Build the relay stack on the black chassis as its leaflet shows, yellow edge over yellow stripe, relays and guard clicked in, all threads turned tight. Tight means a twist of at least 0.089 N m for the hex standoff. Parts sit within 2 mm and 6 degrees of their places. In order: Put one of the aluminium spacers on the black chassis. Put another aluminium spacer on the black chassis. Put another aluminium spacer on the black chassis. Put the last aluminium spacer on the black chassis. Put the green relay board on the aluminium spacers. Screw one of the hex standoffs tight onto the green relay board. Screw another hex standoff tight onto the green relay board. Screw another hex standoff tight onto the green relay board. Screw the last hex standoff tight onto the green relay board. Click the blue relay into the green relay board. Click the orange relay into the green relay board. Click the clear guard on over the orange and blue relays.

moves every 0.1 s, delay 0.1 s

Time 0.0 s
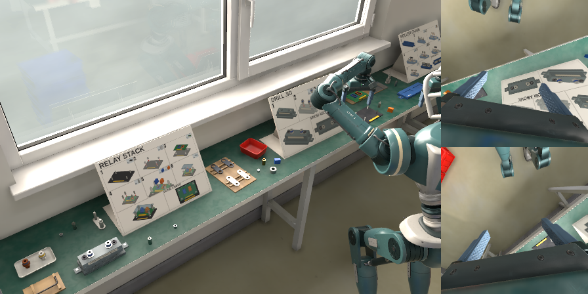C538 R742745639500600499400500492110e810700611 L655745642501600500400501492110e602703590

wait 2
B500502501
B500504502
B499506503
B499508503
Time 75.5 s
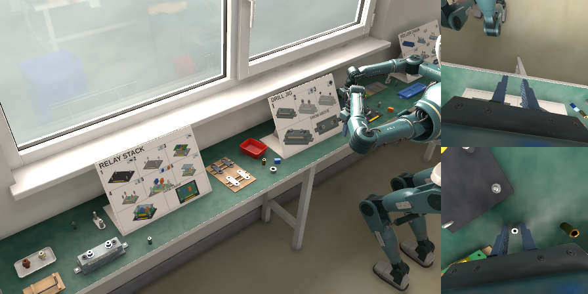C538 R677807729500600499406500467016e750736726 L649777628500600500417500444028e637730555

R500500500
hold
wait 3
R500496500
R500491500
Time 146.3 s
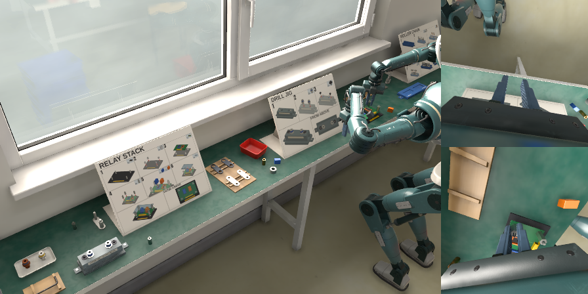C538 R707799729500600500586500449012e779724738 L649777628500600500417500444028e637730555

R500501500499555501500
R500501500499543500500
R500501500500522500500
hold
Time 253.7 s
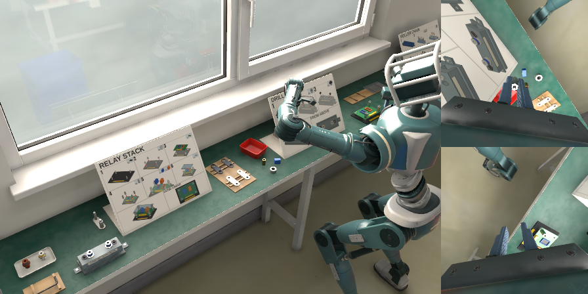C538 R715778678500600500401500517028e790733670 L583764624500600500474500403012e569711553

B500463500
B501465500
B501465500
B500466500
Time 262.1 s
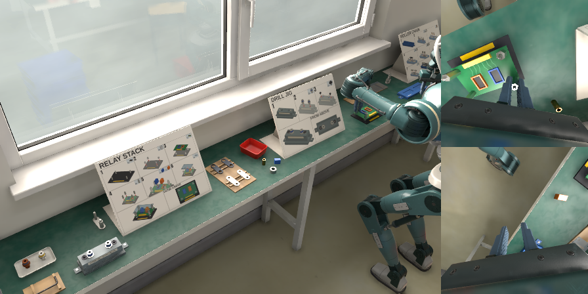C538 R775778721500600500402500517028e848733712 L685797711500600500401500513012e649727648

L501502501499555501500
L501502501500555501500
L501502501500554500500e500505501
L502502501500554500500
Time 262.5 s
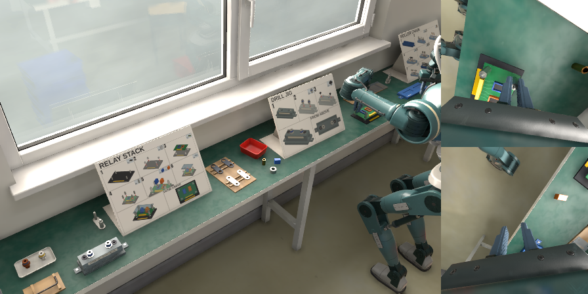C538 R775778721500600500402500517028e848733712 L685797711500600500440500580012e648728648

L502502501500555500500
L502502501500555500500e501501501
L502502501500554500500
L502502500500555501500
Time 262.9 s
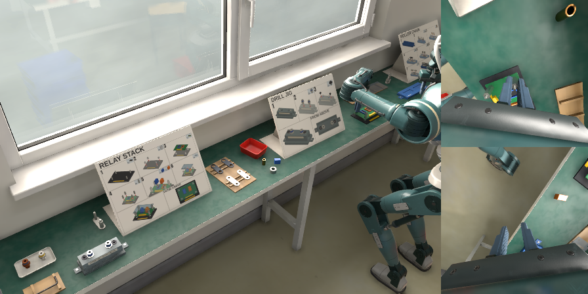C538 R775778721500600500402500517028e848733712 L685797711501600500516500599012e648729648

L502502500500555501500
L502502500500555500500e500502500
L502502500500555500500
L502501500500555500500
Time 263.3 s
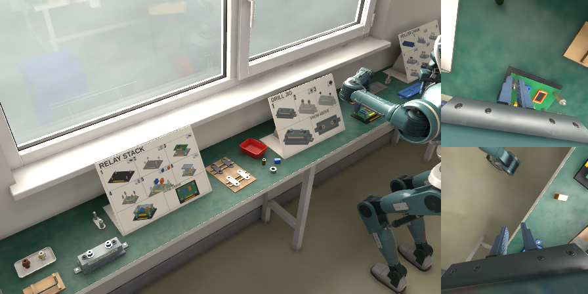C538 R775778721500600500402500517028e848733712 L685797711500600500582500557012e648730648

L502500500499554500500
L502499499499554500500e501500501
L501499499500551500500
L501498499500533500500
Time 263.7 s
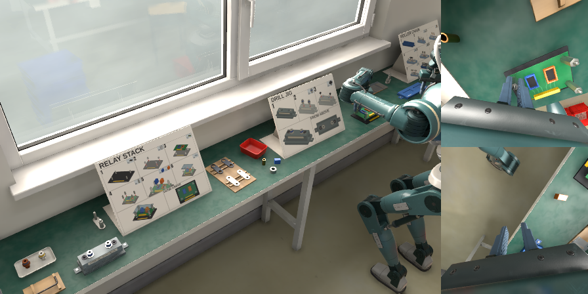C538 R775778721500600500402500517028e848733712 L685797711500600500599500483012e648731647

hold
L501498500500502500500
hold
L501499500500500500510
L501499500500500500509
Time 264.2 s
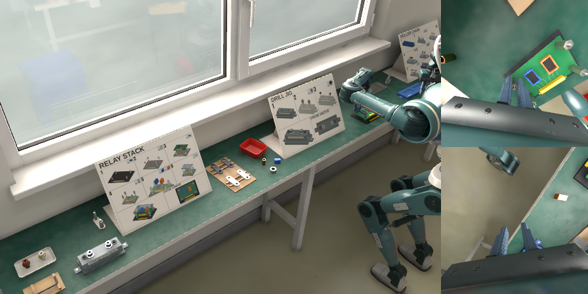C538 R775778721500600500402500517028e848733712 L685797711500600500596500473012e648732647

hold
hold
L499500500500496500500
L499500500500478500500
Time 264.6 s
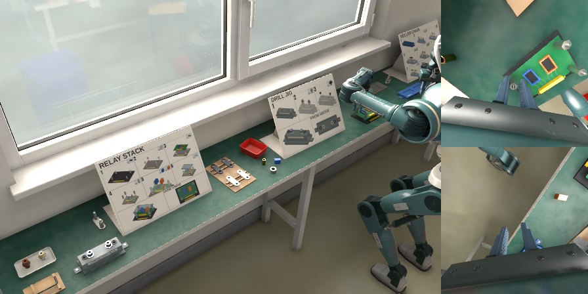C538 R775778721500600500402500517028e848733712 L685797711500600500596500473021e648732647

L500500500500458500500e502496502
L500501500500447500500
L500500500500445500500
L499500500500445500500e501497501
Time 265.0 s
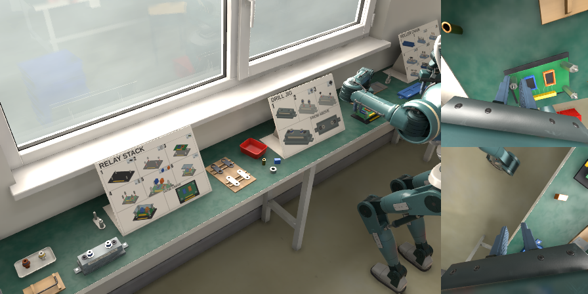C538 R775778721500600500402500517028e848733712 L685797711500600500594500533021e648731648

L499500500500446500500
L500500500501446500500
L500501500500445500500e500497499
L500500500500445500500
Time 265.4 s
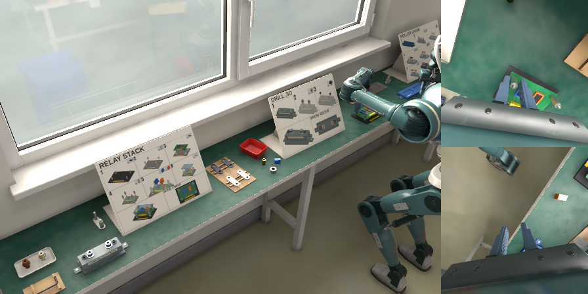C538 R775778721500600500402500517028e848733712 L685797711500600500541500591021e648730648

L500500500500446500500
L500500500500446500500e500496499
L500500500500445500500
L500500501501445500500
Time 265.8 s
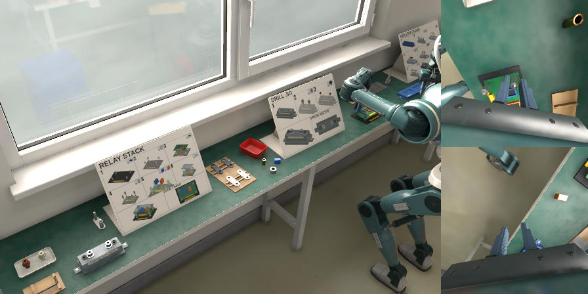C538 R775778721500600500402500517028e848733712 L685797711500600500463500593021e649728648

L500500500501445500500e501496501
L500500499500445500500
L500500500500446499500e501494500
L500501500500446499500
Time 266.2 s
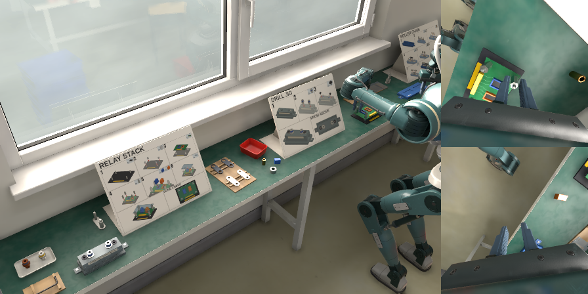C538 R775778721500600500402500517028e848733712 L685797711500600500407500537021e649727648

L499500500500446500500
L500500500500446500500e501496500
L500500500501445500500
L500500500500445500500e502495501
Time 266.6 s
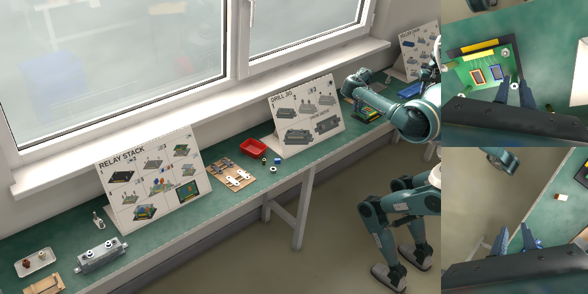C538 R775778721500600500402500517028e848733712 L685797711500600500409500460021e649725648

L500500500500445500500
L500500500501446500500e502494501
L499500500501445500500
L499500500500445500500e502493500
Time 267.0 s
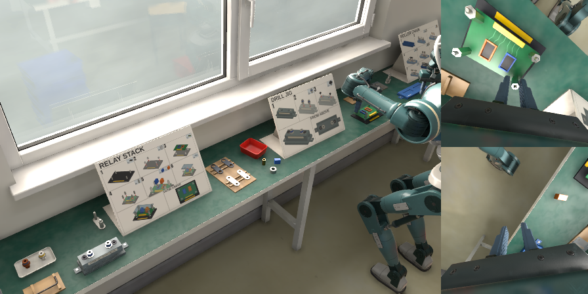C538 R775778721500600500402500517028e848733712 L685797711500600500466500406021e650723648

L500500500500449499500
L500500500501468500500
hold
L500500500500499500500
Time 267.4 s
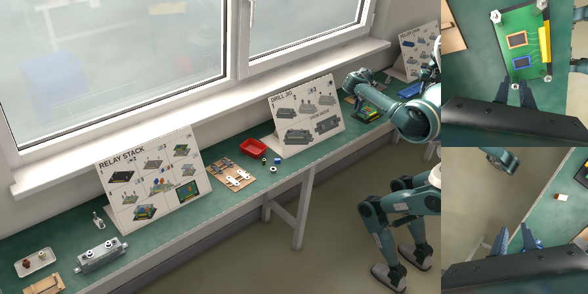C538 R775778721500600500402500517028e848733712 L685797711500600500524500403021e650721648

L500500500500500500479
hold
hold
hold
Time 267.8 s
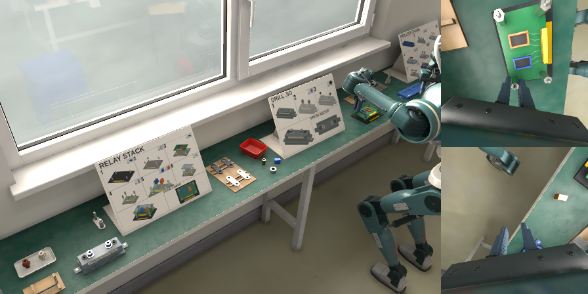C538 R775778721500600500402500517028e848733712 L685797711500600500525500403013e650721648

L500500501500504500500
L500500501500523500500
L500500501500543500500e499504500
L500500501500553500500
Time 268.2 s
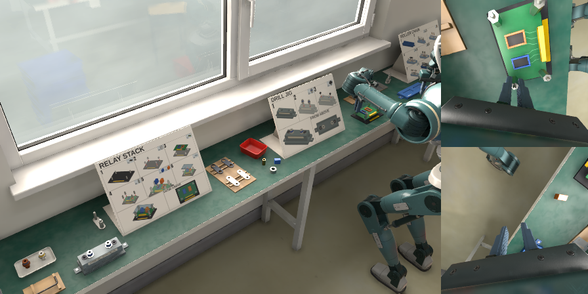C538 R775778721500600500402500517028e848733712 L685797711500600500502500400012e650722648

L500500501500555500500e498504499
L500500500500556500500
L500500500500555500500
L500500500499555500500e499503499
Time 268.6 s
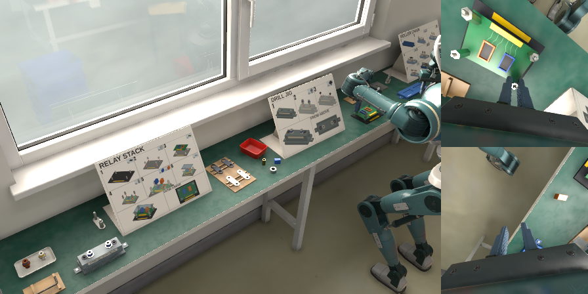C538 R775778721500600500402500517028e848733712 L685797711500600500429500429012e649725648

L500500500499555500500
L500500500499555501500
L500500500500555501500e499505500
L500500500499555500500
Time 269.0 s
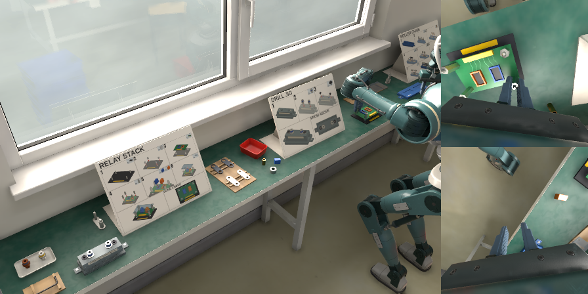C538 R775778721500600500402500517028e848733712 L685797711500600500400500502012e649727648

L499500500499556501500e500502500
L499500500500556501500
L499500500500555501500
L499500500500555501500e499502499
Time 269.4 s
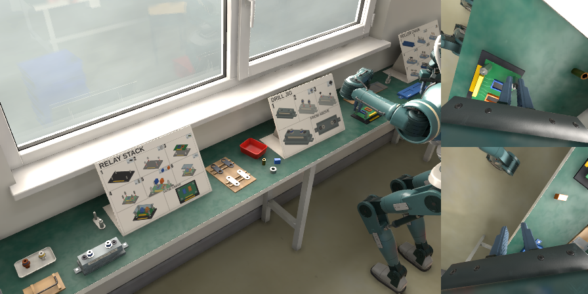C538 R775778721500600500402500517028e848733712 L685797711501600500434500575012e648729648

L499500500500555501500
L499500500500555501500
L499500500500555501500e500501500
L499500501500555501500
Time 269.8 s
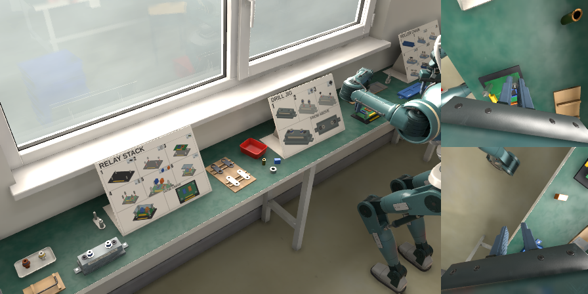C538 R775778721500600500402500517028e848733712 L685797711501600500509500600012e648730647

L499500501500555501500
L499500501500555501500e501501501
L499500501500555501500
L499500501500555501500
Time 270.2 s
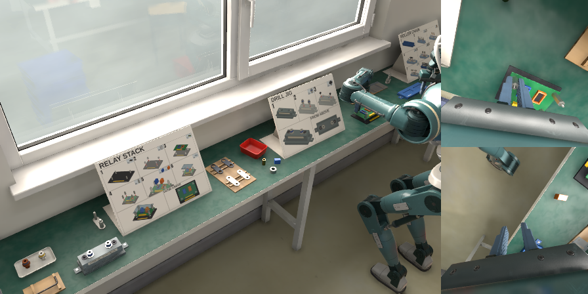C538 R775778721500600500402500517028e848734712 L685797711501600500578500562012e648731647

L499500501500555500500e500500500
L500500501500555500500
L500500501501551500500
L500500501501533500500
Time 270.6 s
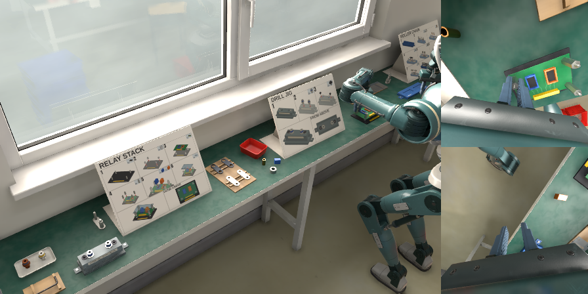C538 R775778721500600500402500517028e848733712 L685797711500600500599499487012e648732647

hold
L500500501500502500500
hold
hold
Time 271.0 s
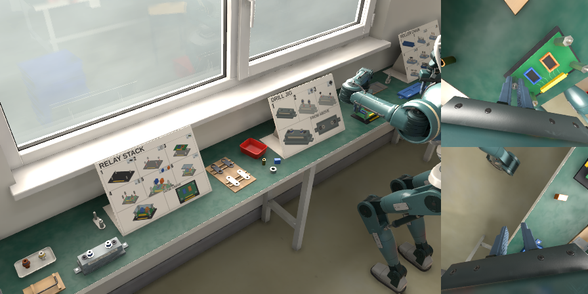C538 R775778721500600500402500517028e848733712 L685797711500600500595499468012e648732647

L500500501500500500510
L500500501500500500509
hold
hold
